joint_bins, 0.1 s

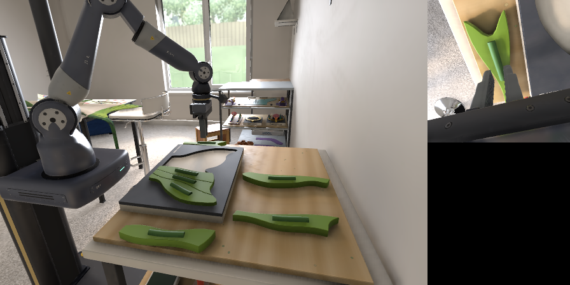R joints -35 37 88 0 55 33, 429 262 67, 0 0 -100, 5 -100 0, 18. Torso joints 442. Base. Camera 678 -548 348, -24 90 -35, 97 24 -4

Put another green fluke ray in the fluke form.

128 131 128 128 125 128 41 128 128 128 128
